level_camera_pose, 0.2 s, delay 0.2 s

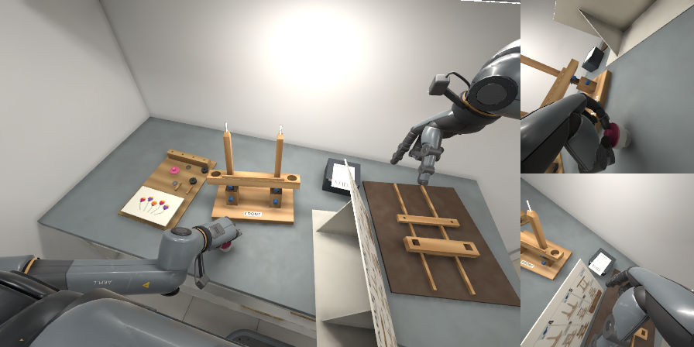R 320 348 319, -21 88 -42, 20 46 87, 70, tips 17 -13 122, 29 103 124, 6 44 75, -13 40 67. L -109 645 293, -13 96 25, -79 5 -60, 2, tips 15 -31 106, 25 -56 107, 6 -45 63, -14 -43 57. Base. Head 17 49. Camera 685, 0 75 66, 100 0 0
R580587330479588458520546587070t500500500i500500500m500500500r500500500 L473661323487596525421505440002t500500500i500500500m500500500r500500500 B500500500 E500500

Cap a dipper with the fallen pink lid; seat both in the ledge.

Ri501502499r500500499 L472661323485596525421504439000t503494499i500505500
